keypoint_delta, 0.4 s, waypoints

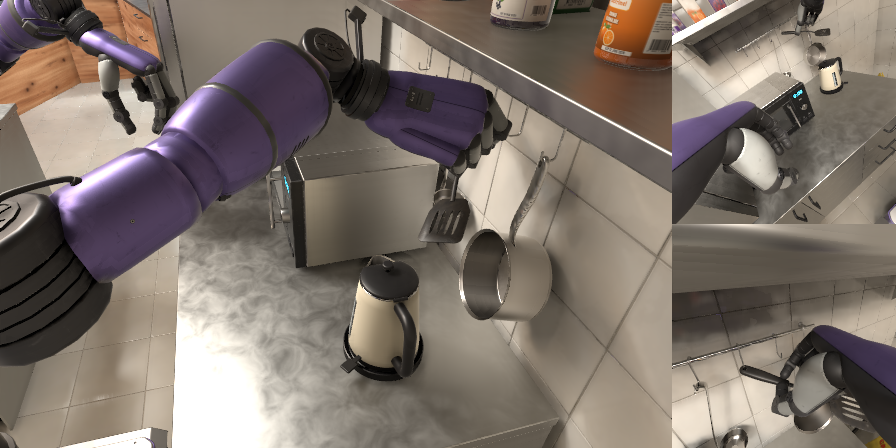R 249 370 763, 48 72 50, 83 -19 -52, 0, tips 28 62 196, 31 98 198, 12 79 110, -17 75 98, -39 73 89. L -504 479 1107, 4 98 -17, -100 4 -4, 46, tips 26 -46 218, 41 -118 220, 11 -118 220, -17 -71 116, -37 -68 104. Camera 829, 0 59 81, 100 0 0

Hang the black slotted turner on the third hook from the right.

R476580516575414509567408502t505518491i502488494m500500500r500500499l501500500 L500500500505500500496500500t500500500r500500499l500500500
